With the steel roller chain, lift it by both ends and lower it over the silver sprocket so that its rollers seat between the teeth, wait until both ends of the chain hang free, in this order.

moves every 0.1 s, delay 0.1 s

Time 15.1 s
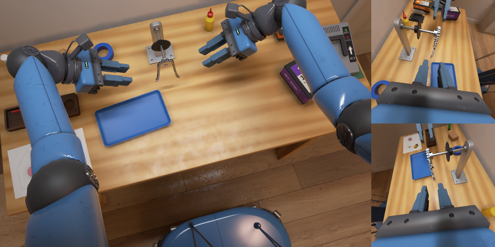C573 R512677349424562481476500597026e576622284 L460676336576562519525500403026e453615259

hold
hold
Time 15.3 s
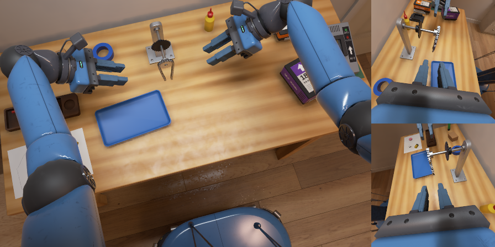C573 R513677349424562481476500597026e576622284 L460676336576562519524500403026e452615259

R500499500
hold
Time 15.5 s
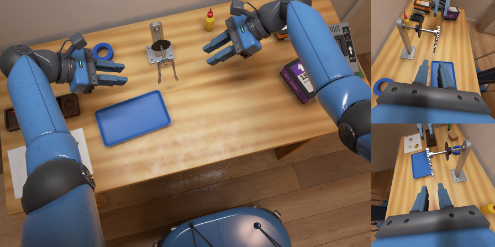C573 R513677349424562481476500597026e576622284 L460676336576562519524500403026e452615259

hold
hold
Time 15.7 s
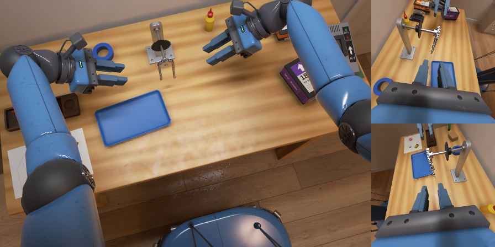C573 R513677349424562481476500597026e576622284 L460676336576562519524500403026e452615259

R500500500
hold
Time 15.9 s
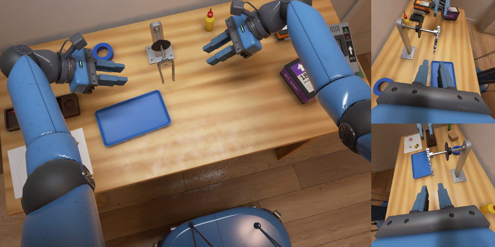C573 R513677349424562481476500597026e576622285 L460676336576562519524500403026e452615259

hold
hold
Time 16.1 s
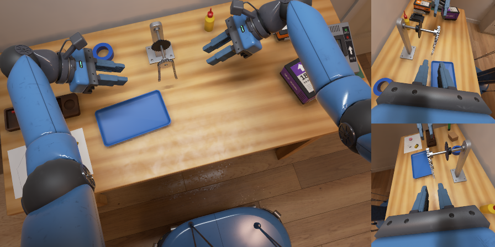C573 R513677349424562481476500597026e576622285 L460676336576562519524500403026e452615259

hold
hold
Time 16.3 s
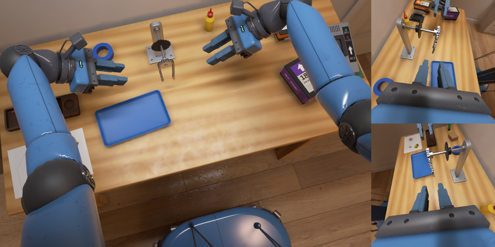C573 R513677349424562481476500597026e576622285 L460676336576562519524500403026e452615259

hold
hold
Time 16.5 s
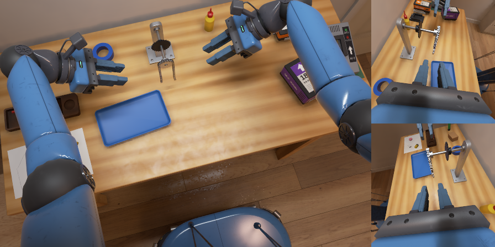C573 R513677349424562481476500597026e576622285 L460676336576562519524500403026e452615259

hold
hold
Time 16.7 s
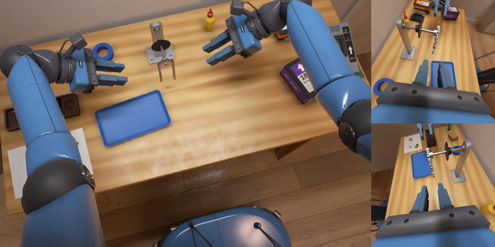C573 R513677349424562481476500597026e576622285 L460676336576562519524500403026e452615259

hold
hold
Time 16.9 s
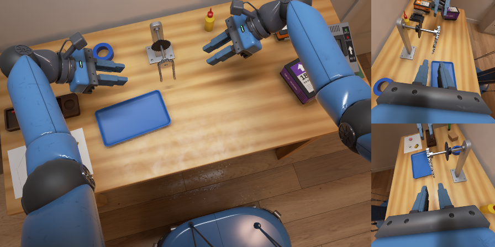C573 R513677349424562481476500597026e576622285 L460676336576562519524500403026e452615259

hold
hold
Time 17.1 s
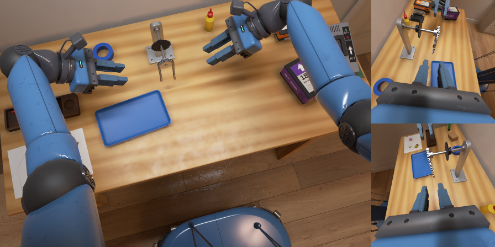C573 R513677349424562481476500597026e576622285 L460676336576562519524500403026e452615259

hold
hold
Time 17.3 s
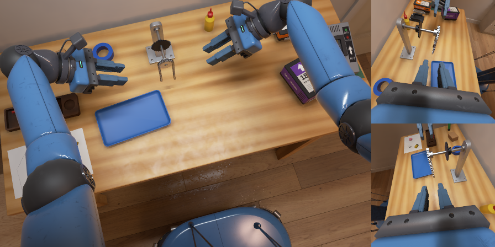C573 R513677349424562481476500597026e576622285 L460676336576562519524500403026e452615259

hold
hold
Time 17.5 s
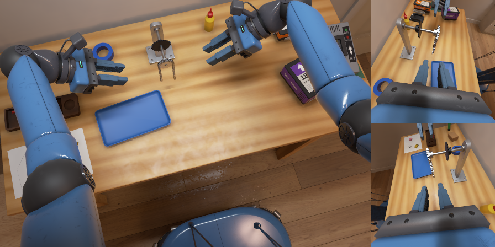C573 R513677349424562481476500597026e576622285 L460676336576562519524500403026e452615259

hold
hold
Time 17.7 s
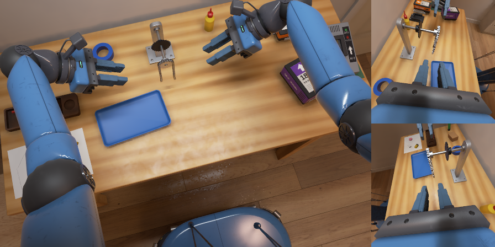C573 R513677349424562481476500597026e576622285 L460676336576562519524500403026e452615259

hold
hold
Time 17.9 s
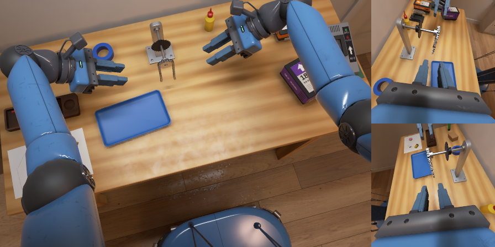C573 R513677349424562481476500597026e576622285 L460676336576562519524500403026e452615259

hold
hold
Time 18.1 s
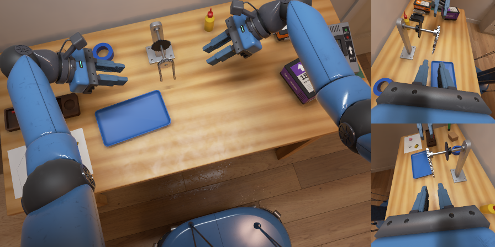C573 R513677349424562481476500597026e576622285 L460676336576562519524500403026e452615259

done
